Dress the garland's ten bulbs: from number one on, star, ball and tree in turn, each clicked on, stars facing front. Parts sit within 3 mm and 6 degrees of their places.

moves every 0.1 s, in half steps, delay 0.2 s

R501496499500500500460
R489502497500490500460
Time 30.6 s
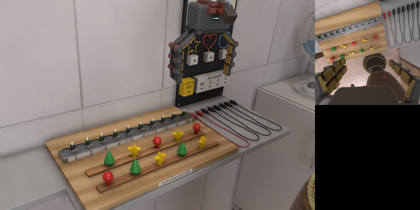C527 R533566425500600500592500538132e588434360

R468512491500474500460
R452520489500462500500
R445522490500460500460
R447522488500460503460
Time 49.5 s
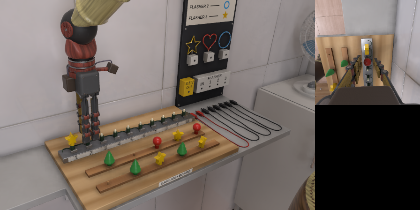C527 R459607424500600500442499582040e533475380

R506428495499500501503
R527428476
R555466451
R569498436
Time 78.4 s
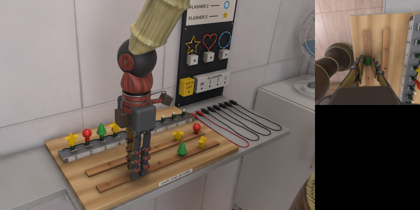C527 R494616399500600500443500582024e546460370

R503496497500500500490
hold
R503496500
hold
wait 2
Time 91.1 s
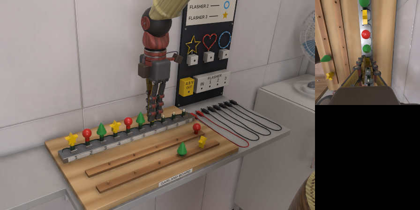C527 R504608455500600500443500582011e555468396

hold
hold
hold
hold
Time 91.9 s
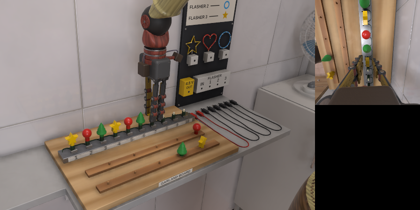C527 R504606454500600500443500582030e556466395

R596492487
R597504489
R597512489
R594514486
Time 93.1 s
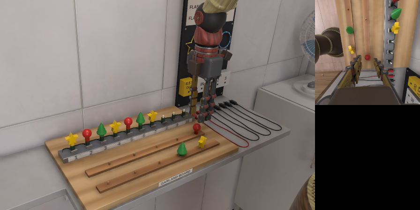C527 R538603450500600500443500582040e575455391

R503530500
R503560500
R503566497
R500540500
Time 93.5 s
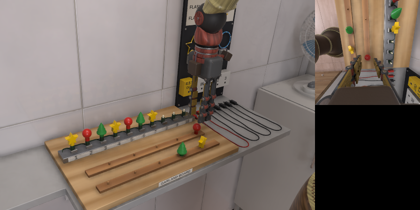C527 R538604450499600500443499582040e574456392

R503516497
hold
hold
R501496499501498501474
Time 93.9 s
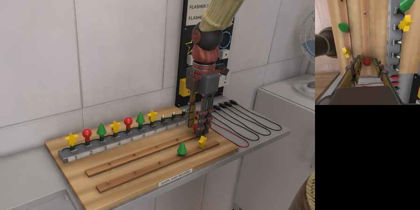C527 R538615450500600500443500582040e571461396

hold
R501498499500500500500
hold
R503496500
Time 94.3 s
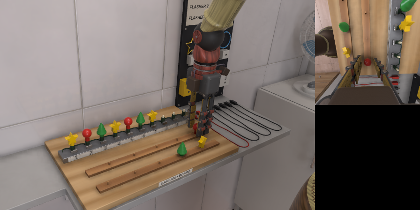C527 R538615450499600501442499582040e572461396

hold
hold
hold
hold
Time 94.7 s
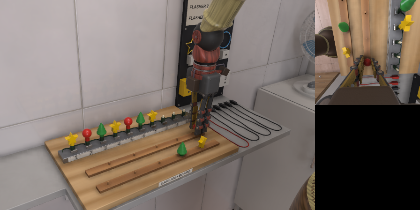C527 R538615450500600500443499582023e572461396

hold
R503496497500500500490
hold
hold
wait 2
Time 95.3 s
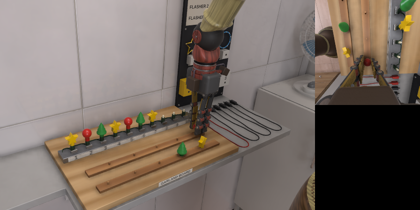C527 R538615450500600500443499582022e572461396

hold
hold
R503474500
R499450501
R481434509
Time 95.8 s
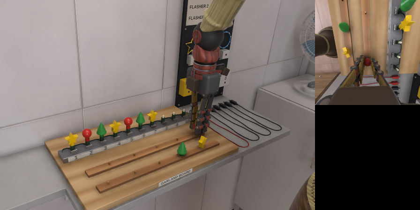C527 R538614450500600500443500582022e572461396

R459434515
R442444525
R432454529
R427466530
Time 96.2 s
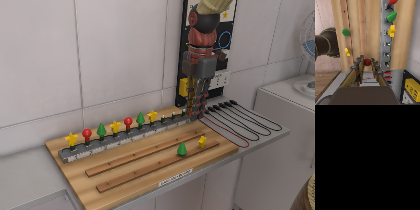C527 R533602452500600501443499582022e573456392

R427472530
R436482525
R448492520
R471504510
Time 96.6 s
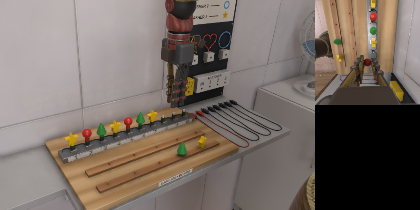C527 R518596459500600500443500582022e567459393

R491510505
hold
R504500499
hold
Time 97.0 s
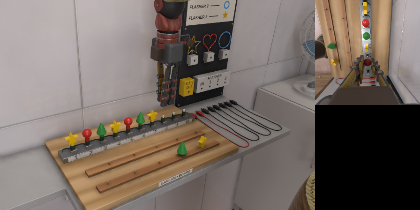C527 R512597461500600500443500582022e563462395

hold
R503520497
R503538497
R503540497
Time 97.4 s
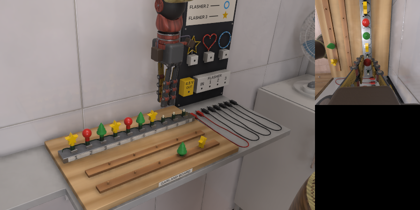C527 R512598461500600500443499582022e563462395

R503524500
R503514497
R503510497
R501504499
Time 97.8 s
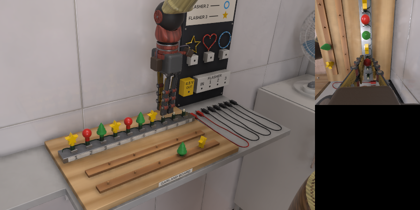C527 R512605461500600500443500582022e561466398

hold
hold
hold
R504514499
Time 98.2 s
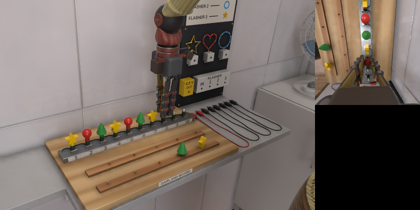C527 R512607461500600500443499582022e560467398

R503528497
R503524497
R503520497
R503506497
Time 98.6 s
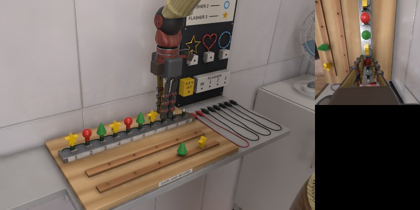C527 R512608461499600501443499582022e560468399

R503492497
R503490497
hold
Re494494508
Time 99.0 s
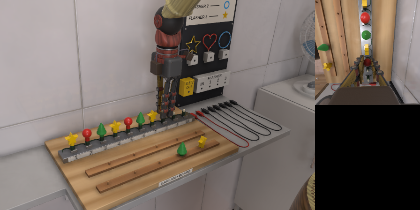C527 R512608461500600500443500582022e560468399

hold
hold
hold
R503488497500500500518
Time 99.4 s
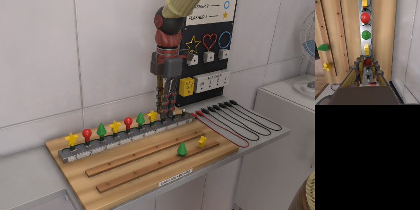C527 R512608461500600501443499582022e560467399

hold
hold
hold
hold
R503502500
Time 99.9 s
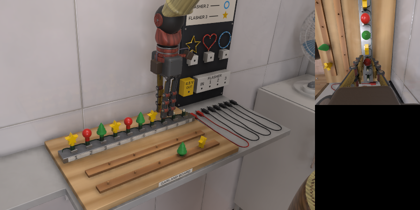C527 R512606461499600501443499582029e560466398

hold
hold
hold
hold
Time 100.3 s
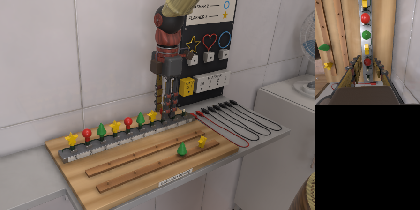C527 R512607461500600500443499582040e560466399

R503460497500500500503
R505428493500500500503
R514428458501500501503
R532464415500500500503
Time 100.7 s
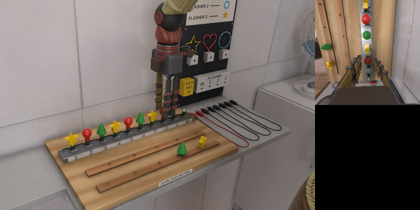C527 R512603461500600500443499582040e560465398

R538492392
R538502389
R537510392
R539514396
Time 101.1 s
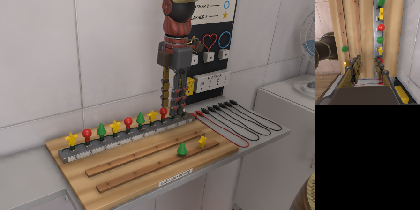C527 R518596444499600501443498582043e566455387

R534514408
R527514425
R515514457
R508516485
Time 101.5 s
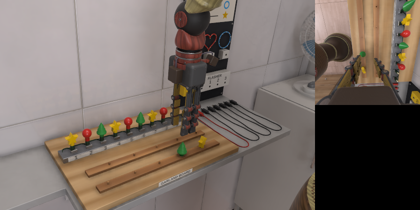C527 R524600424499600502443498582043e570449377

hold
R503502500
hold
hold
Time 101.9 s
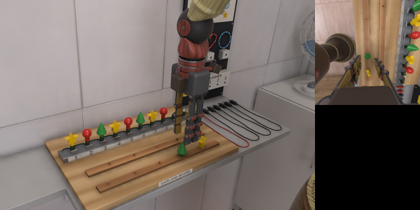C527 R525603421500600501443499582043e569449376

hold
R501538501
R501572501
R501576499
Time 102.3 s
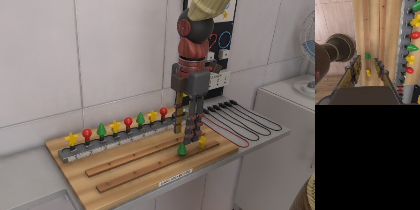C527 R525603421499600501443499582043e569449376

R500544500
R503516497
hold
hold
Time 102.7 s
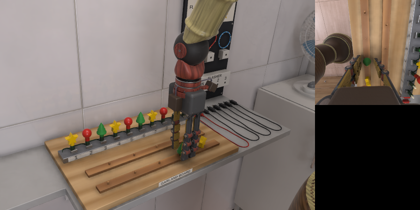C527 R525616421500600500443500582043e563457382

R503498500499500501473
hold
R503498500500500500500
hold
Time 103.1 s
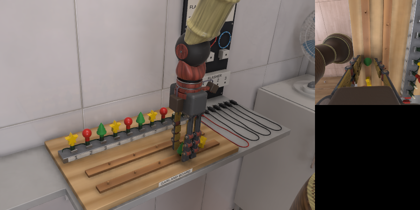C527 R525616421499600500443500582043e563457382

hold
hold
R501496499
hold
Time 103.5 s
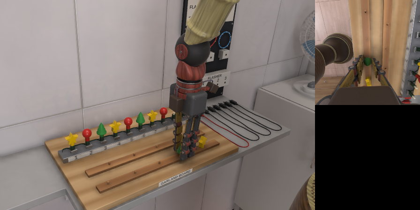C527 R525616421500600500443499582026e563457382

hold
hold
hold
R503496500500500500490
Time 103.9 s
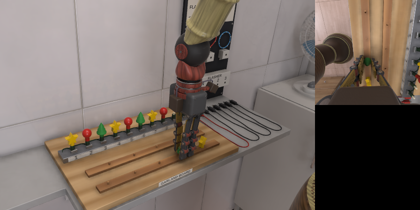C527 R525616421500600500443500582023e563457382

hold
hold
hold
hold
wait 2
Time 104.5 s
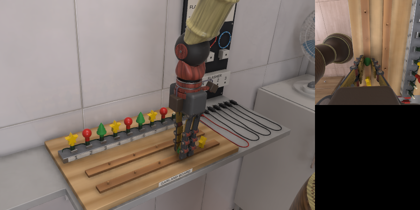C527 R525616421500600500443500582023e563457382

R503474497
R503450503
R498436531
R495438563
R493448589
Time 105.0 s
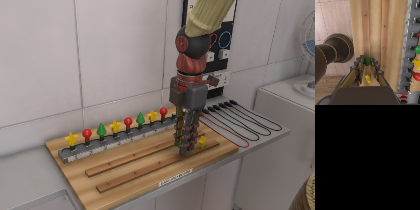C527 R525610421499600501443499582023e565454380

R493460597
R493470597
R491474599
R493478600
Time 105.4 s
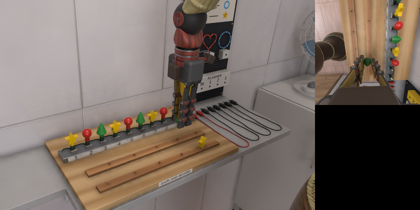C527 R523601439500600499443500582023e568453384

R494484599
R495490588
R497496569
R498504540
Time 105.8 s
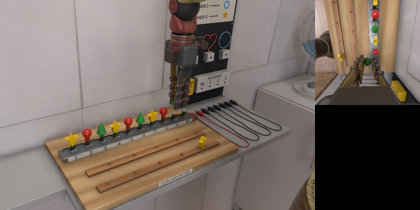C527 R522597460500600499443500582023e568458394

R501510513
R503508497
hold
hold
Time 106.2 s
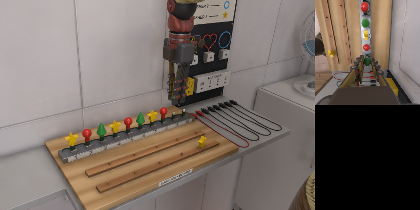C527 R521599467500600500443500582023e566463399

hold
R503520500
R504538502
R504542499
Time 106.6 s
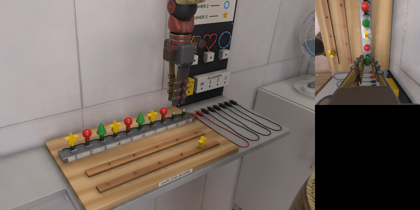C527 R521599467500600500443500582023e566463399

R501522501
R503514497
R503510497
hold
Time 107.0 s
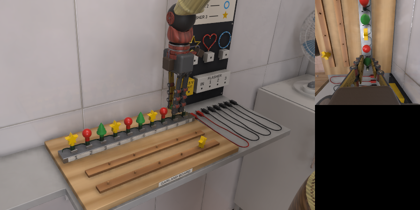C527 R521607467500600500443500582024e565467402

hold
hold
hold
R503514500
R503528500
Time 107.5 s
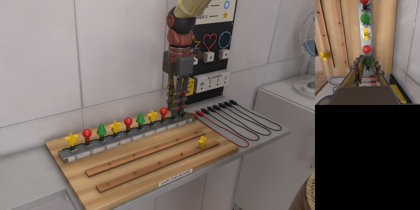C527 R521608467500600500443500582025e564468402

R503528500
R503524500501500501500
R503508500
R503494500
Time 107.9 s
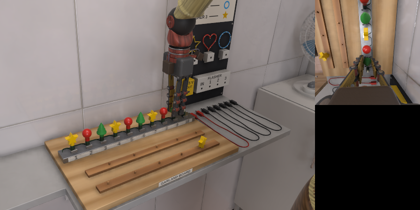C527 R521609467500600500443500582025e564469404

R503490500
hold
hold
R503490500501500501517
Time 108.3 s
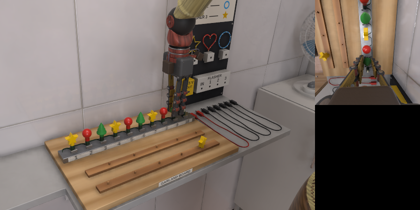C527 R521609467500600500443500582025e564468403

hold
hold
hold
R503496497
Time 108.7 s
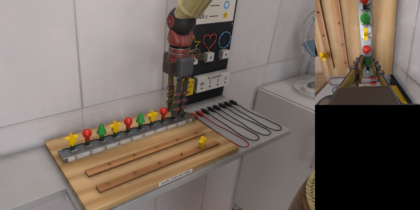C527 R521609467499600500443500582028e564468403

hold
hold
hold
hold
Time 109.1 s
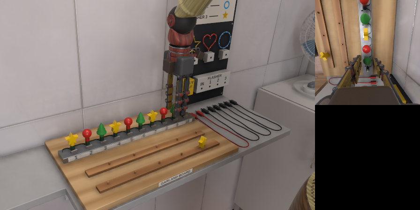C527 R521608467499600500443499582042e565467402

hold
R503454500
R506418492
R522420462500492500500
R544460423500482500488
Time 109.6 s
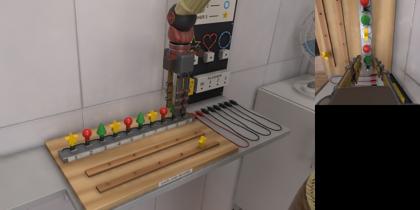C527 R521603468499600500443499582042e565466402

R555490405500478500500
R555502403500478500500
R554512404499478499500
R554514407499478499500
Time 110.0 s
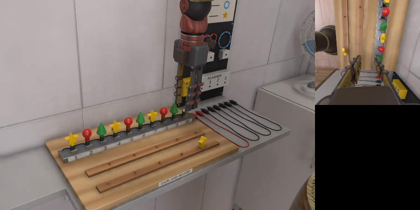C527 R529596453499600501434498575042e572455391

R547514418497478500500
R538512434497480500500
R524516460499488499500
R509516486
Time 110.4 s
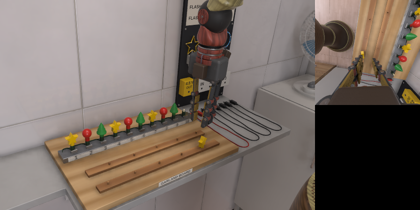C527 R539600435499600501423498563030e577449381

R503510497
hold
hold
hold
